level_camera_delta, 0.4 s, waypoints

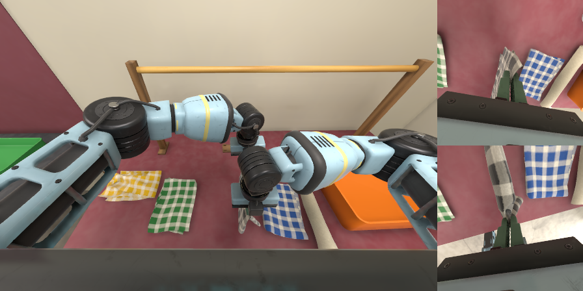R 97 447 174, 8 100 -1, 100 -8 -2, 5. L 106 446 350, 10 99 -1, 99 -10 -3, 4. Base. Head 0 45. Camera 1430, 0 70 71, 100 0 0

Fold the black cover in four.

R542503499500500488495 L542504499500500489502 B500500500
